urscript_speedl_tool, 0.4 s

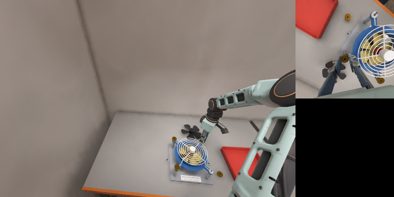R 348 654 468, 1 100 0, -73 0 -69, 27. Base. Camera 1574, 0 59 81, 100 0 0

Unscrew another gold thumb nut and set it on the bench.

speedl(in_tool([0.001, -0.001, -0.001, -0.02, 0.00, -2.19]), a=5)
rq_move(219)
set_base([0.000, 0.000, 0.000])
